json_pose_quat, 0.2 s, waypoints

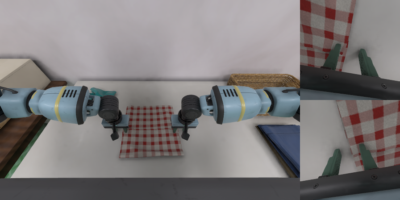R 428 -155 15, 0 0 -100, 0 100 0, 41. L 429 153 15, 1 0 -100, 0 100 0, 41. Base. Head 0 50. Camera 191 0 545, 64 0 -77, 0 -100 0
{"right": {"position": [0.428, -0.155, 0.015], "rotation": [0.001, 0.000, 1.000, -0.001], "gripper": 0.041}, "left": {"position": [0.429, 0.153, 0.015], "rotation": [0.006, -0.001, 1.000, 0.001], "gripper": 0.041}, "base": [0.000, 0.000, 0.000], "head": [-0.002, 0.872]}

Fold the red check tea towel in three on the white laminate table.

{"right": {"position": [0.431, -0.155, 0.028], "rotation": [-0.001, 0.000, 1.000, -0.003], "gripper": 0.040}, "left": {"position": [0.431, 0.156, 0.027], "rotation": [-0.001, -0.001, 1.000, 0.006], "gripper": 0.040}}
